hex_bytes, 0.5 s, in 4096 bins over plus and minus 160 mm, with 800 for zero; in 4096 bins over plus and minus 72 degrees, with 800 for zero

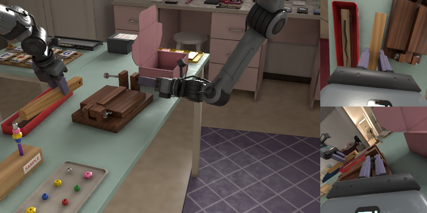R -69 539 1222, -90 0 44, 41 39 83, 15. L -339 515 1107, 16 92 35, 91 0 -42, 27. Base. Camera 624, -1 47 88, 100 1 0

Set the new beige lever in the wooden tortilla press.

800800800800800800FFFB26AD97B27FD7FE80DFFF800800800
